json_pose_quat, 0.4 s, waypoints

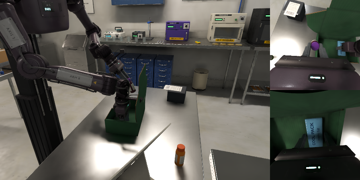R 478 -52 25, 7 0 -100, 8 -100 0, 63. L 431 150 182, 64 5 -76, 8 -100 0, 28. Base. Camera 718 -722 544, -24 87 -42, 96 26 -1
{"right": {"position": [0.478, -0.052, 0.025], "rotation": [0.000, 0.999, 0.039, 0.036], "gripper": 0.063}, "left": {"position": [0.431, 0.150, 0.182], "rotation": [0.012, -0.938, -0.038, -0.343], "gripper": 0.028}, "base": [0.000, 0.000, 0.000]}

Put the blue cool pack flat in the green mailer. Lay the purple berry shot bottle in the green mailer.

{"right": {"position": [0.475, -0.060, 0.105], "rotation": [-0.002, 0.998, 0.040, 0.043]}, "left": {"position": [0.434, 0.140, 0.181], "rotation": [0.014, -0.939, -0.040, -0.342], "gripper": 0.024}, "base": [0.000, 0.000, -0.001]}
